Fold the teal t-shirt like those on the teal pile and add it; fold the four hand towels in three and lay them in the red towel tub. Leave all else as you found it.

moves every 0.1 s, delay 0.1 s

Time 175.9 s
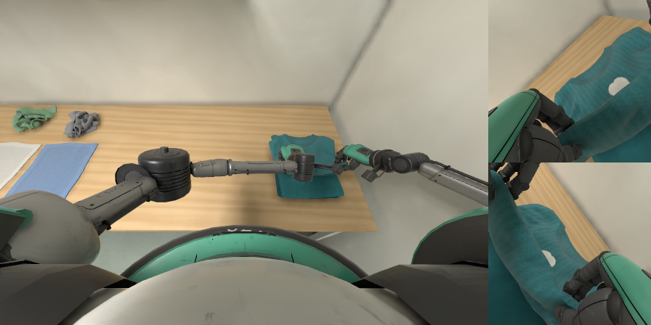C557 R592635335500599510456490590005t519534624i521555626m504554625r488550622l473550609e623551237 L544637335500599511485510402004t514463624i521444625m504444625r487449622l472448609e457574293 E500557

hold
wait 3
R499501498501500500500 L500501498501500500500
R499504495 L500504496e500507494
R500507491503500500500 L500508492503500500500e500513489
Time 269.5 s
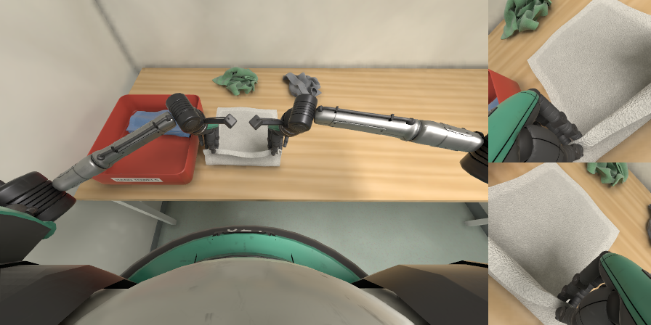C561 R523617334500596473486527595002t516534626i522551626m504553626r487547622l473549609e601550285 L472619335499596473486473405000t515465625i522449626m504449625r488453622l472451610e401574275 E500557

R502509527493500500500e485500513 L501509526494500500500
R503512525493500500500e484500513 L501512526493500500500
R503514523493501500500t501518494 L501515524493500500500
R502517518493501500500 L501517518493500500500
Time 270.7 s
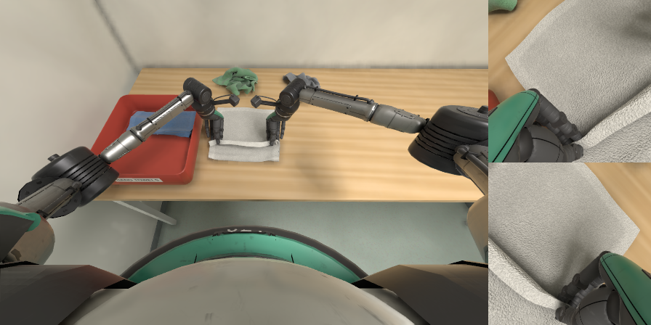C561 R524628349500588453486547587002t516534626i522551626m504553626r487547622l473549609e588554293 L473630351499588453486454413000t515465625i522450626m504450625r488453622l472451610e416574286 E500557

R500499500505500500500t500509496i499499499m500503499r499507501l498507502 L500499500505500500500t501491497i499500500m500496500r499493501l498494501
R500498499508500500500t500494498i499513501m500515500r499519501l497516502 L500498499508500500500t500506499i499485501m500485501r499480502l498481501
R500498499509500500500t500484499i500522501m500520501r500526500l500527500 L500498498509500500500t500517499i500476500m500481500r499471501l500474500
R500497498510500500500t500482500i499521500m501516500r501518500l501521499 L500497499510500500500t500521500i499477499m500480500r500480499l502478499
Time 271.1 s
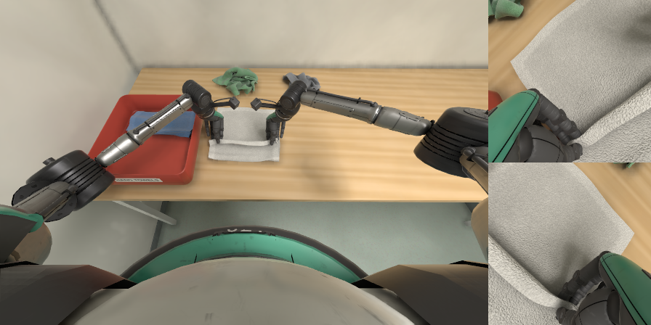C561 R524628350500592462486538592019t515529624i522562627m503565626r486564622l470564611e591554291 L473629351500593462486462408017t515469625i521438627m504437626r486435624l470434611e413575283 E500557

R500497498511500500500i499515498m501511499r502509499 L500497499511500500500t500514500r501491498
R500496498511500500500t500495500i499507499r501506499l501506499 L500496498511500500500i500495499r501496499l501495499
R500496498510500500500t500499500m500503500 L500496497510500500500t500501500e488499491
R500495498509500500500 L499496497509500500500
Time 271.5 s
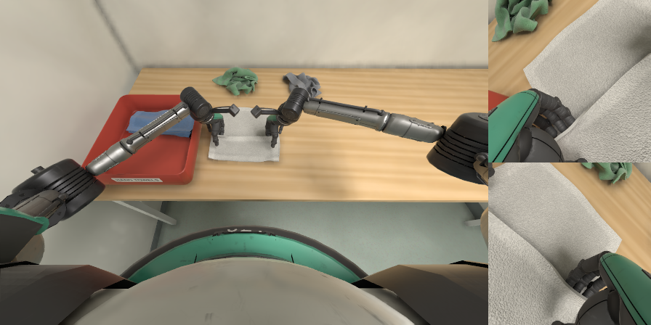C561 R524627350500597475486525596044t515517624i521576625m504576625r488575621l472578609e595554289 L473628351499597475485475404044t515483625i521423625m504424626r487424622l472422609e409575280 E500557

R500495498508500500500 L500495498509500500500
R500496498508500500500 L500495498508500500500
R500496497507500500500i500499500 L500495498507500500500
R500495497506500500500 L500495498506500500500
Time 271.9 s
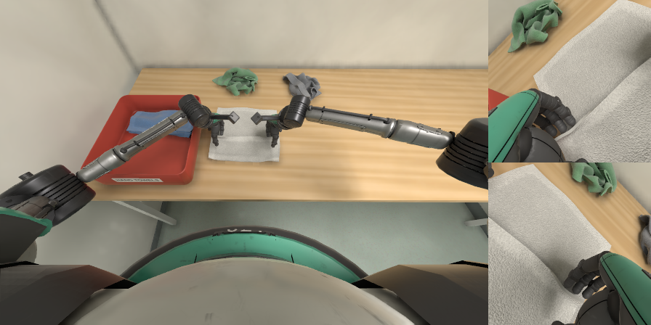C561 R524625349500599488486512598044t515517625i521577626m504576625r488577621l472579609e598554286 L473626350500599488485489402044t515483625i521424625m504424626r487423622l472421609e404576276 E500557

R501495498506500500500 L500495498506500500500
R500495498506500500500 L500495498506500500500
R499495498506500500500 L500495498506500500500
R500496498505500500500e503497499 L500496498504500500500
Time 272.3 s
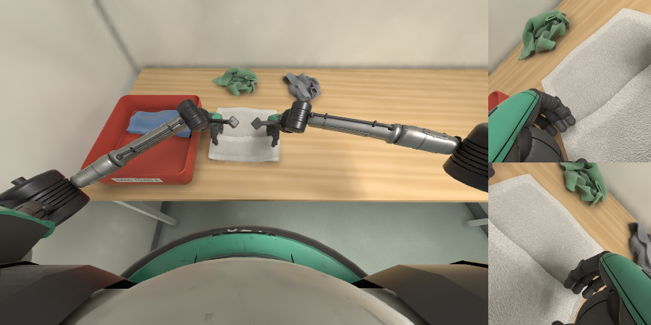C561 R524623349500600497486503599044t515517625i521576626m504576625r488577621l472579609e600554284 L473624350500600497485497401044t515483625i521424625m504424626r487423622l472421609e402576273 E500557

R501498499503500500500e503497499 L500498499503500500500
R500498500
hold
hold
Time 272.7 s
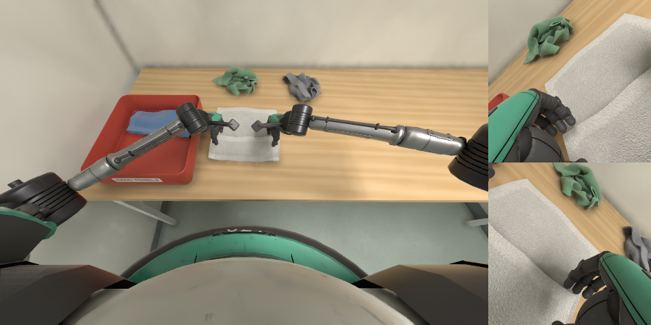C561 R524622349500600500486500599044t515517625i521576626m504576625r488577621l472579609e601553283 L473624350500600500485500401044t515483625i521424625m504424626r487423622l472421609e402576273 E500557

hold
R501499504 L500498504
R501498511 L500497510
R502496521 L500496521
R502496530 L501496531
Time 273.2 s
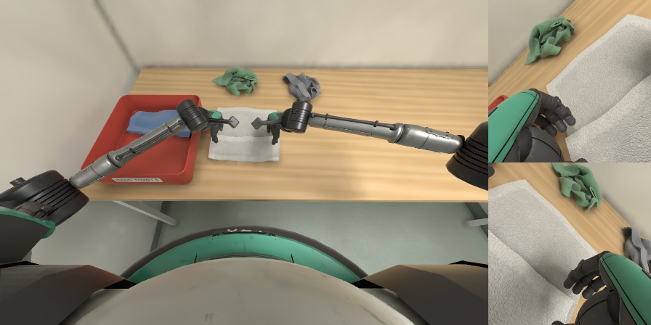C561 R524622352500600500486500599044t515517625i521576626m504576625r488577621l472579609e600553284 L473623353500600500485500401044t515483625i521424625m504424626r487423622l472421609e403576274 E500557

R503496539 L501495540
R503496544 L501496544
R504497546501500500500e480495517 L501497546
R504499545 L501499547
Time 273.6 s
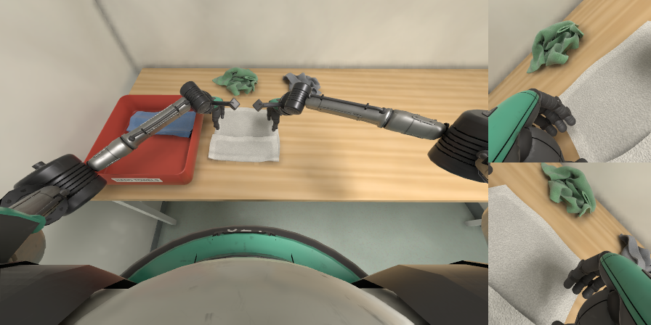C561 R526620368500600499486501599044t515517625i521576626m504576625r488577621l472579609e595553289 L473622369500600499485499401044t515483625i521424625m504424626r487423622l472421609e410574282 E500557

R504501546 L501501547
R504503545 L501502546
R503504541 L501504541
R503505534 L501505535
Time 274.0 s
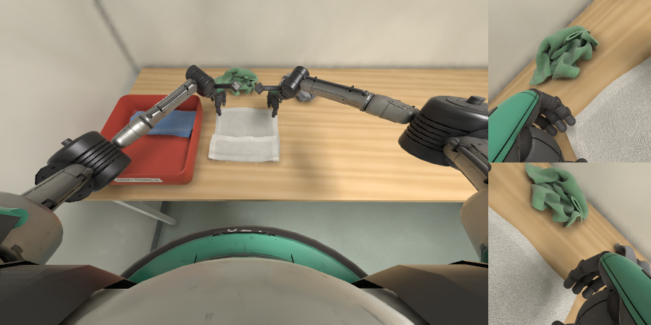C561 R527621387500600499486501599044t515517625i521576626m504576625r488577621l472579609e584552296 L474622389500600499485499401044t515483625i521424625m504424626r487423622l472421609e423570292 E500557

R502504524 L500504525
R502503515 L500502516
L500501507
hold
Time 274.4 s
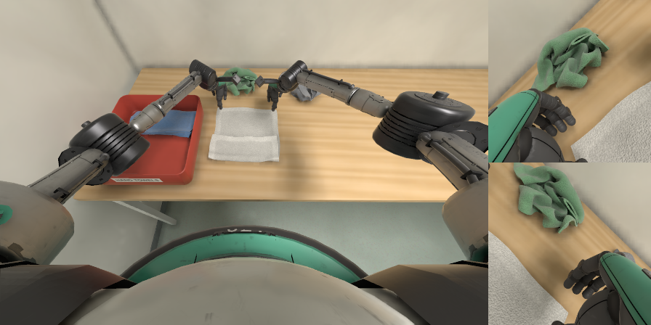C561 R528623396500600500486500599044t515517625i521576626m504576625r488577621l472579609e573553300 L474624399500600500485500401044t515483625i521424625m504424626r487423622l472421609e435564298 E500557

hold
R500500500
hold
hold
R500502500 L500502500
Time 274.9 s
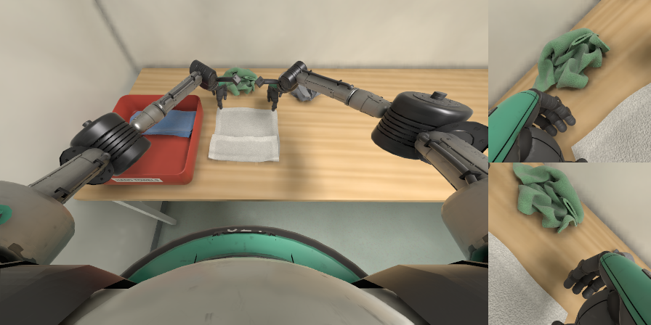C561 R528623397500600500486500599044t515517625i521576626m504576625r488577621l472579609e573553300 L474624399500600500485500401044t515483625i521424625m504424626r487423622l472421609e435564298 E500557

R500504500 L500505499
R500509500 L500510499
R500514500 L500515499
R500517500 L500518499
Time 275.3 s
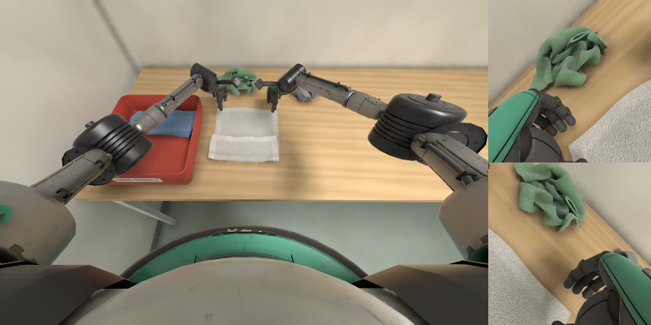C561 R528627397500600500486500599044t515517625i521576626m504576625r488577621l472579609e571555300 L474628398500600500485500401044t515483625i521424625m504424626r487423622l472421609e436565298 E500557

R499515500 L500517499
R500511500 L500513499
R500507500 L500508500
hold
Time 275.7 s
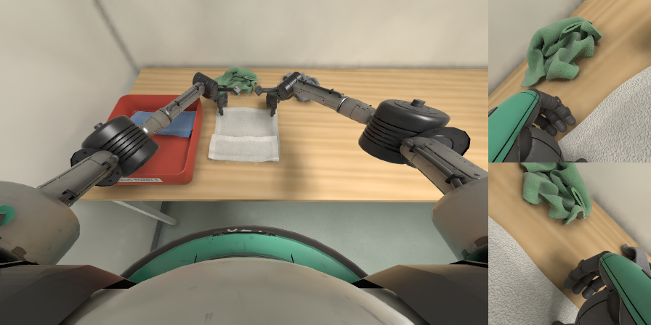C561 R528632397500600500486500599044t515517625i521576626m504576625r488577621l472579609e568557300 L474634398500600500485500401044t515483625i521424625m504424626r487423622l472421609e439565298 E500557

hold
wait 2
R500501500 L500502500
R500502500 L500503499t500499500
R500502500
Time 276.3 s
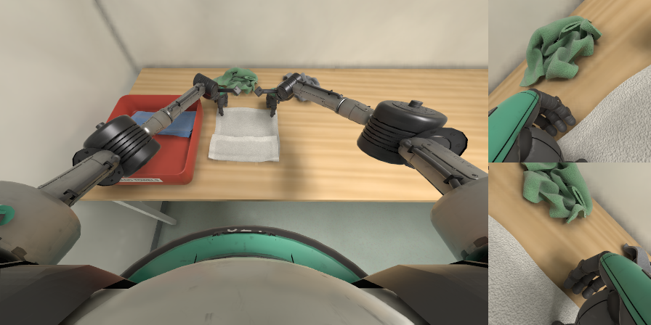C561 R528632397500600500486500599044t515517625i521576626m504576625r488577621l472579609e567557300 L474634398500600500485500401044t515483625i521424625m504424626r487423622l472421609e440565298 E500557

hold
R500501500
Lt501499499
hold
R500502500
R500504500
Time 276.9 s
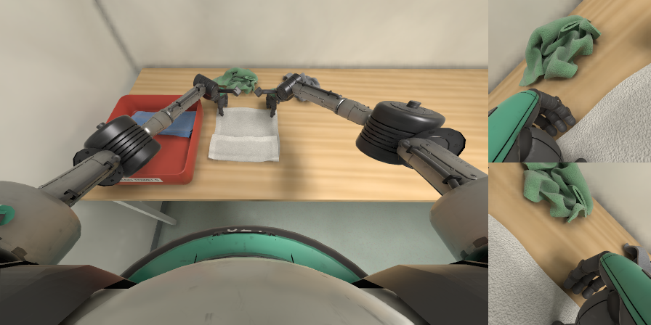C561 R528632397500600500486500599044t515517624i521576626m504576625r488577621l472579609e567557300 L474635398500600500485500401044t515483624i521424625m504424626r487423622l472421609e440565298 E500557

hold
Lt501500501
hold
L500501501
hold
Rt500503500i500496500m500497500r500498500l500496500 Lt501497500i500502500m500503500r500503500l500503500
R500503499t500505500i500494500m500495500r500495500l500494500 L500502499t500495500i500505500m500505500r500505500l500505500
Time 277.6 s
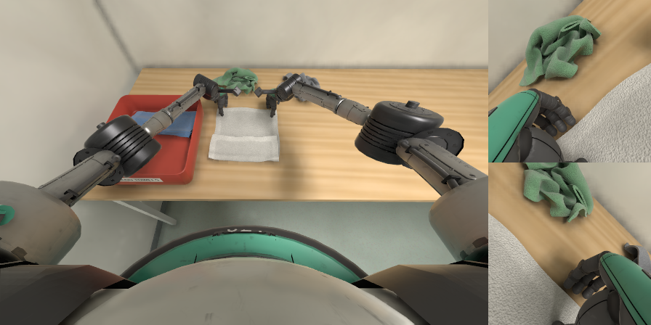C560 R528633397500600500486500599044t515517624i521576626m504576625r488577621l472579609e567557301 L474634398500600500485500401043t515482624i521424625m504424626r487423622l472421609e440565298 E500557

R501502497i500494500l500494500 L500502498m500505500r500505500l500505500
R501502497t500505500i500494500m500495500r500496500l500494500 L499502497t500495500i500505500m500506500r500506500l500505500
R501503497t500504500i500493500m500495500r500496500l500495500e505497500 L499502497t500495500i500504500m500506500r500506500l500505500
R501503497t500504500i500493500m500495500r500496500l500495500e504497500 L499502498i500504500m500506500r500506500l500505500
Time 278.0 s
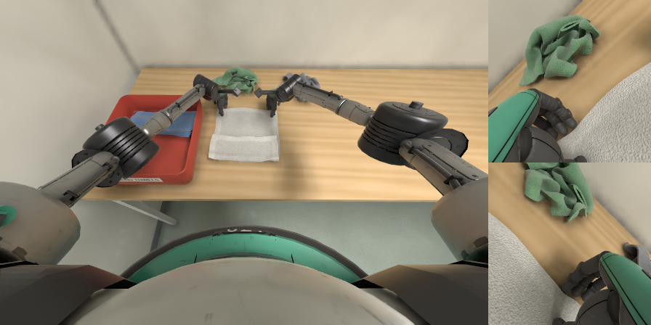C560 R528633396500600500486500599033t515522624i521568626m504570625r488571621l472571609e569557300 L474634397500600500485500401033t515478624i521429625m504431626r488430622l472428609e438566298 E500557

R501502497t500504500i500493499m500495500r500496500l500495500e504500499 L499502498t500496500i500505500m500506500r500506500l500505500
R501502497t500504500i500493499m500495500r500496500l500495500e505502499 L499502497t500495500i500505500m500506500r500506500l500505500
R501503497t500504500i500494500m500495500r500496500l500495500 L499502496t500495500i500505500m500506500r500506500l500505500
R501502497t500504500m500495500r500496500l500495500 L499502496t500495500i500506500m500506500r500506500l500505500e492502499
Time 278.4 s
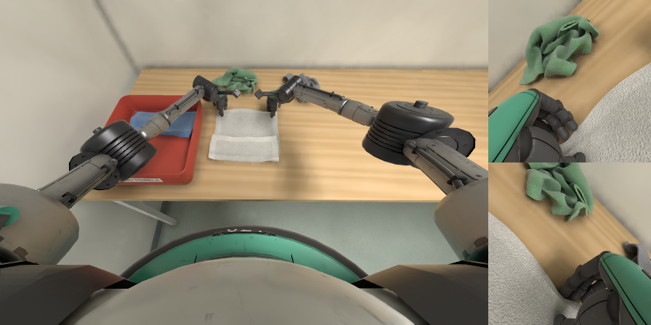C560 R528633395500600500486500599021t515526624i521561625m504565625r488567621l472566609e570557300 L474635396500600500485500401024t515475625i521433626m504437626r487437622l472433609e437567297 E500557

R501502497t500504500i500495500m500495500r500496500l500495500 L499502497t500495500i500506500m500507499r500506500l500505500
R501503497t500504500i500494500m500495500r500496500l500495500 L499502497t501495500i500507500m500507499r500506500l500505500
R501503497t500504500i500494500m500495500r500496500l501495500 L499503497t500494500i500508499m500507499r500506500l500505500
R501502497t500504500i500494499m500495500r500496500l501495500 L498503497t500494500i500509499m501506500r500506500l501505500
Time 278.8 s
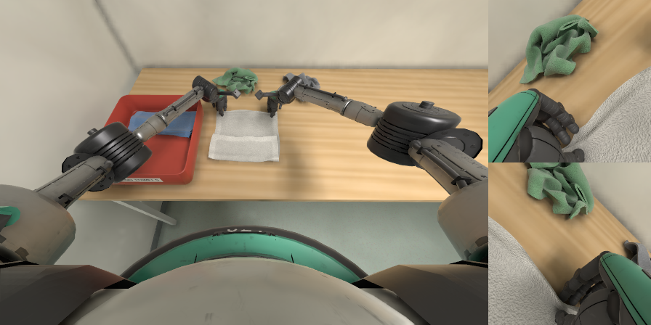C560 R528633393500600500486500599009t515532624i521554626m504558625r488561621l472559609e573557299 L474634395500600500485500401013t515469625i522438626m503444626r487445622l472441609e434568296 E500557

R501502497t500504500i500493498m500495500r500496500l500495500 L498503497t500494500i499509499m501507499r500506499l501505500
R500503497t500504500m500495500r500496500l500495500 L498503496t499494500i499507500m501508499r500505499l500505500
R501503497t500504500i500498499m500494499r500496500l500495500 L498503496t499493499i499508499m500507498l500505500
R501503497t499500500m500493499r500496500l500496500 Lt499497499i500510498m500503498l500505500
